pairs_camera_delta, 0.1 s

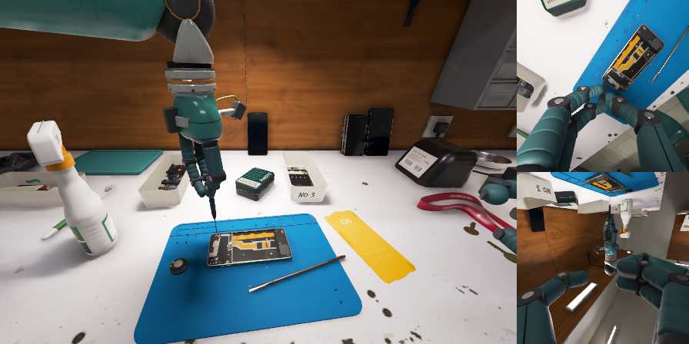R 220 33 179, -87 -23 43, -49 42 -76, 33, tips 0 -26 130, 12 25 131, -12 24 131. L -86 25 323, -1 88 48, 64 37 -67, 0, tips 0 9 145, 12 -7 147, -12 2 144. Base. Head -1 29. Camera 1047, 0 -88 -48

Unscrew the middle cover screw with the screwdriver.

R: position x=+0 y=+0 z=+0 grip=+1 thumb thumb_x=+0 thumb_y=+0 thumb_z=+0 index index_x=+0 index_y=+0 index_z=+0 middle middle_x=+0 middle_y=+0 middle_z=+0 | L: position x=+2 y=-2 z=+3 rotation rx=-0.2 ry=+24.2 rz=+13.1 thumb thumb_x=+0 thumb_y=-11 thumb_z=-5 index index_x=+0 index_y=+17 index_z=-8 middle middle_x=+0 middle_y=+3 middle_z=-2 | base forward=+0 left=+0 turn_left=+0.0 | head pan=+0.0 tilt=-0.2
